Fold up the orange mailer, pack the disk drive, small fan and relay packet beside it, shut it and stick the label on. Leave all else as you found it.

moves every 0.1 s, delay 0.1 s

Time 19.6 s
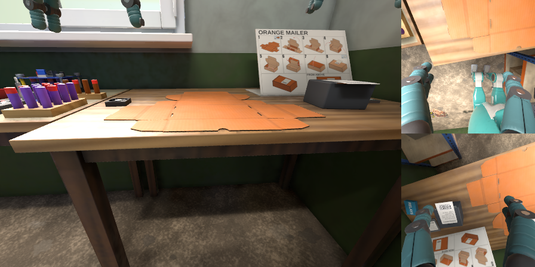C524 R574469347501600501402501517126t500425646i512574647m488574647e525430295 L460482324501600500598499482126t500575645i512426647m488426647e389437302 E509524

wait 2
R500501500 L500501500
Re499498500 Le499496499
Re499496500 Le499494499
Re498495500 Le499492499
R500502500e498495500 Le499492499
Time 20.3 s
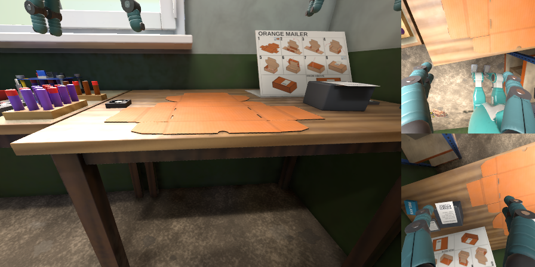C524 R574471347501600501402501517126t500425646i512574647m488574647e525431295 L460484324501600500598499483126t500575645i512426647m488426647e389437302 E509524

Re498493499 L500501500e499490498
Re498493500 Le499489498
R500501500e498492500 Le499487499
Re498491499 Le499486499
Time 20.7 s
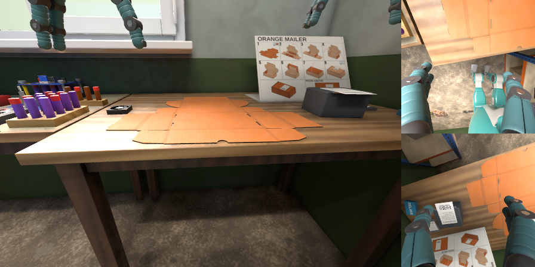C524 R574477346501600500402501517126t500425646i512574647m488574647e524433294 L460490324501600500598499483126t500575645i512426647m488426647e388438301 E509524

Re498490499 Le500486499
Re498490499 L500501500e500485499
Re499489499 Le500483499
Re499489499 Le501483499
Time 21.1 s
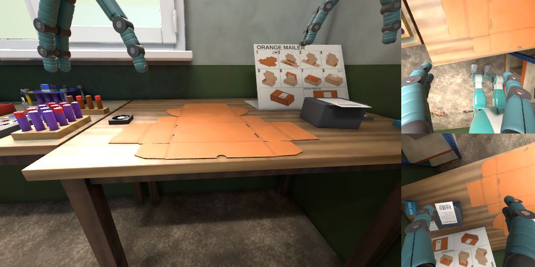C524 R574485346501600501401501517126t500425646i512574647m488574647e523437293 L460498323501600500598499483126t500575645i512426647m488426647e388440300 E509524

Re500488499 Le501483499
R500501500e500488498 Le501483499
Re501488498 L500501500e502482499
Re502488497 Le502483499
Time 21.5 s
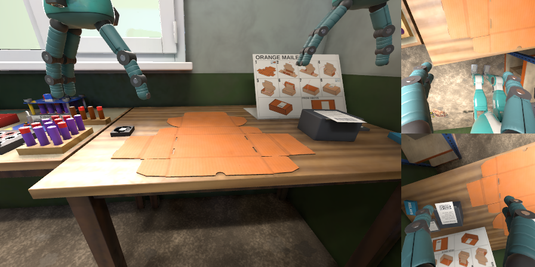C524 R574496344501600500401501517126t500425646i512574647m488574647e523443291 L460508322501600500598499482126t500575645i512426647m488426647e388443298 E509524

Re503487497 Le503482499
Re504487496 Le504482498
R500501499e504488496 L499500499e504484498
Re505489495 Le504485497
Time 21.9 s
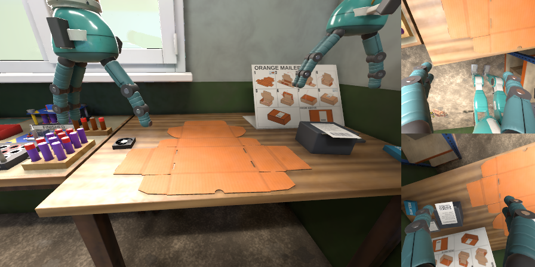C524 R574507343501600500401501517126t500425646i512574647m488574647e524448288 L459520320501600500598499482126t500575645i512426647m488426647e389447296 E509524

R500501499e505491496 Le504488498
R500497500e505490496 L500498500e504488497
Re505495497 Le503492498
R501496501e504493496 L500497501e503491497
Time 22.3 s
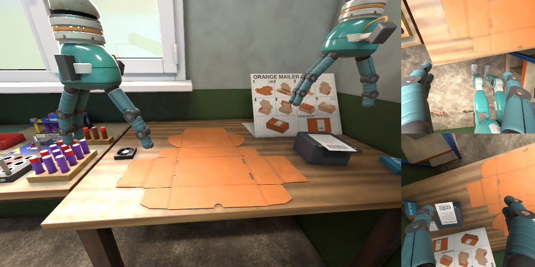C524 R573517342501600500401501517126t500425646i512574647m488574647e526453286 L459529319500600500598499483126t500575645i512426647m488426647e391450294 E509524

R500499500e503496497 L500499500e502494498
R500498500e502497498 Le501496499
R500498500
hold
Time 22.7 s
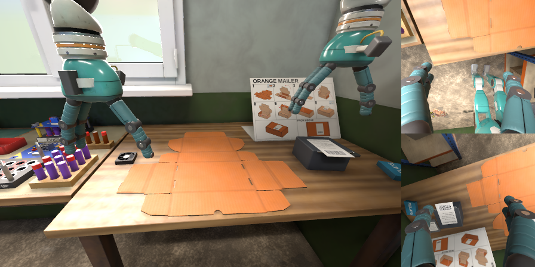C524 R574520342501600500401501517126t500425646i512574647m488574647e527455284 L459533319501600500598499483126t500575645i512426647m488426647e392452293 E509524

hold
hold
hold
hold
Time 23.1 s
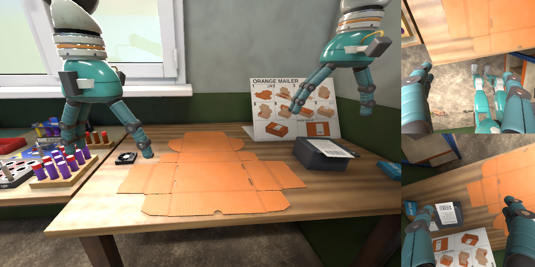C524 R574520342501600500401501517126t500425646i512574647m488574647e527455284 L459533319501600500598499483126t500575645i512426647m488426647e392451293 E509524

B500502499
B501506496
B501510493
B501515491
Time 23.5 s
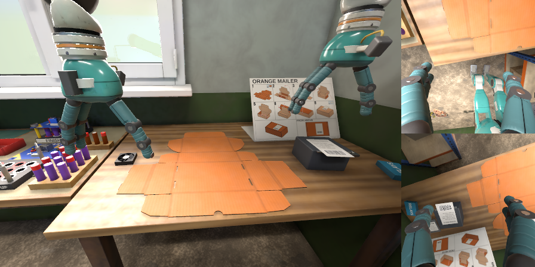C524 R574520342501600500401501517126t500425646i512574647m488574647e527455284 L459533319501600500598500483126t500575645i512426647m488426647e392451293 E509524

B502519489
B502523486
B502527484
B503530482
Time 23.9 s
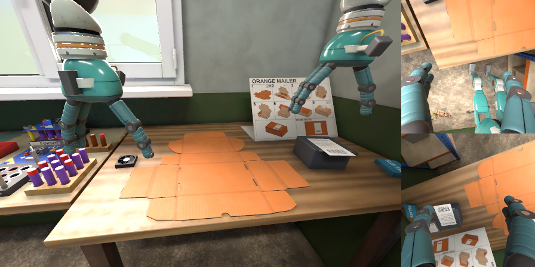C524 R574520342501600500401501517126t500425646i512574647m488574647e528455284 L459533319501600500598499483126t500575645i512426647m488426647e393451292 E509524

B504532480
B504534479
B503536478
B503537477
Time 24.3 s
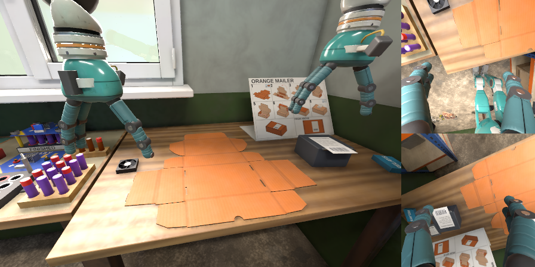C524 R574520342501600500401501517126t500425646i512574647m488574647e528455284 L459533319501600500598499483126t500575645i512426647m488426647e393451291 E509524

B504537477
B504537477
B504537478
B504536478
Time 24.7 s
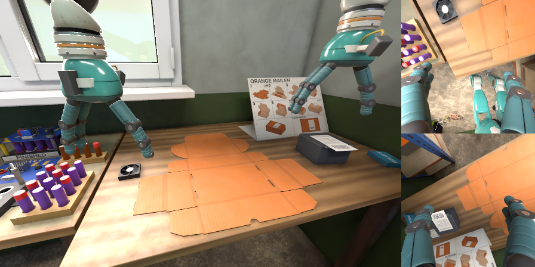C524 R574520342501600500401501517126t500425646i512574647m488574647e528455284 L459533319501600500598499483126t500575645i512426647m488426647e393451291 E509524

B504534479
B503531480
B503529482
B503526484
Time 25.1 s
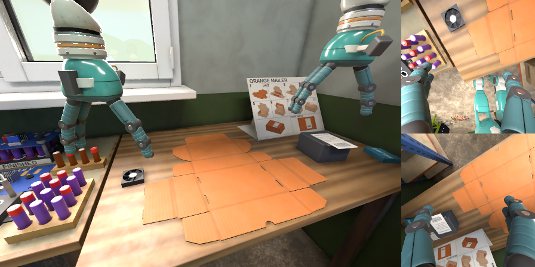C524 R574520342501600500401501517126t500425646i512574647m488574647e528455284 L459533319501600500598499483126t500575645i512426647m488426647e393451292 E509524

B502523486
B501519489
B501515491
B501510494
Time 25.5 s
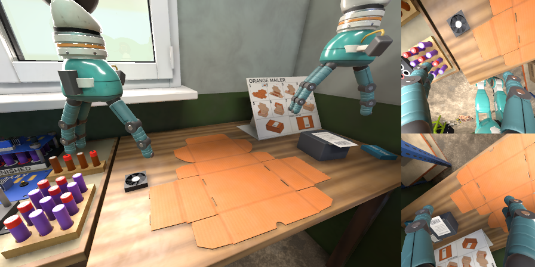C524 R574520342501600500401501517126t500425646i512574647m488574647e528455284 L459533319501600500598499483126t500575645i512426647m488426647e393451292 E509524

B501506496
hold
hold
hold
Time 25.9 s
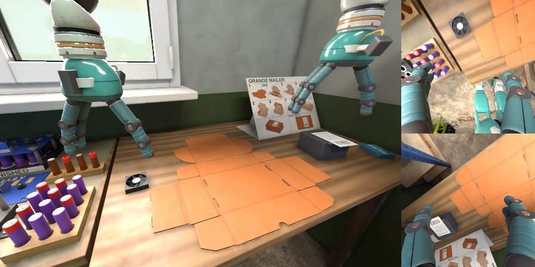C524 R574520342501600500401501517126t500425646i512574647m488574647e527455284 L459533319501600500598499483126t500575645i512426647m488426647e392451293 E509524

hold
L502501499499499499500
L505502496498498497500
L509503492496497495500
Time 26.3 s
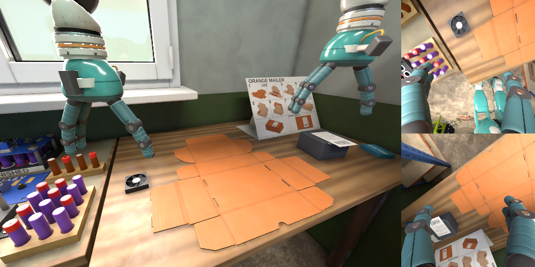C524 R574520342501600500401501517126t500425646i512574647m488574647e527455284 L460533318502600499599498484126t500575645i512426647m488426647e392452293 E509524

L514503489494495494500
L519503486492492492500
L523503484490490490500
L527502481488488488500
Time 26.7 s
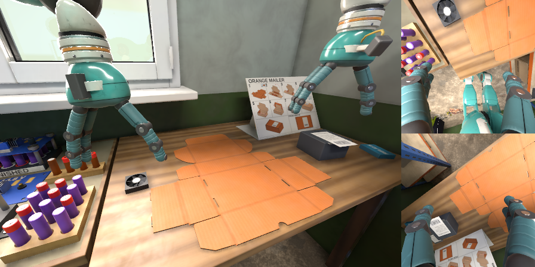C524 R574520342501600500401501517126t500425646i512574647m488574647e527455284 L467534313513599490599487494126t500575645i512426647m488426647e392454293 E509524

L531500479486486486500
L534496479484484485500
L537493479482482485500
L539489481479479484500
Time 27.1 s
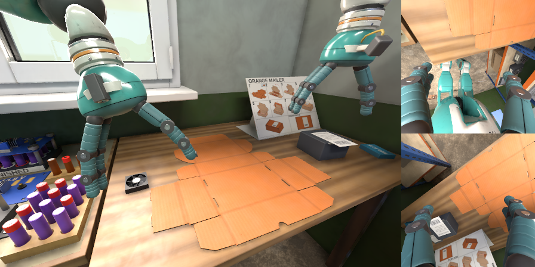C524 R574520342501600500401501517126t500425646i512574647m488574647e527455284 L481533303536590474593468520126t500575645i512426647m488426647e392459294 E509524

L541485484476476484500
L541481489474474484500
L540478494471472484500e499519499
L537475502468471484500e498520498
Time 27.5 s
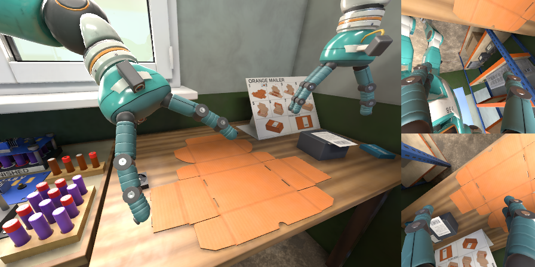C524 R574520342501600500401501517126t500425646i512574647m488574647e527455284 L500525297566565464569465564126t500575645i512426647m488426647e392467295 E509524

L534474511465469485500
L529476519462468487500
L523478528460466488500
L518482538456464488500
